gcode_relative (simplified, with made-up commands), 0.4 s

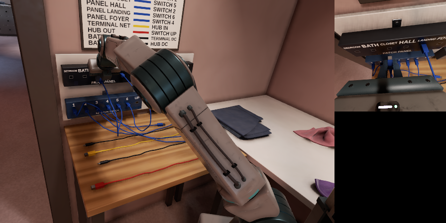R 604 -475 255, 39 -58 -71, -83 -55 0, 14. Base. Camera 301 334 555, 2 -89 -45, -99 -8 11

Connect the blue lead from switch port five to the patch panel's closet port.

G91 G1 X1.9 Y-3.2 Z-0.9 A0.2 B-0.3 C0.5 S0.0
